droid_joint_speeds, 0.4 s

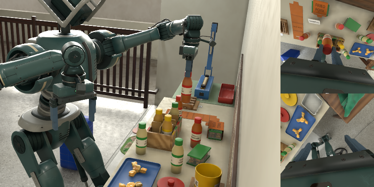R joints 108 72 -85 119 -74 107 -110, 359 -311 260, -1 -1 -100, -35 -94 1, 110. L joints 114 50 -93 93 -74 105 -120, 465 269 301, 0 1 -100, 27 -96 -1, 27. Torso joints 367. Base. Camera 1011 -1000 703, -49 80 -35, 84 54 5

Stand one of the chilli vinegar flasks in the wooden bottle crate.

[0.00, 0.00, 0.00, 0.00, 0.00, 0.00, 0.00, 0.00, -0.02, 0.11, 0.04, 0.47, 0.07, -0.09, 0.36, 0.79, 0.000, 0.000, 0.000, 0.000]
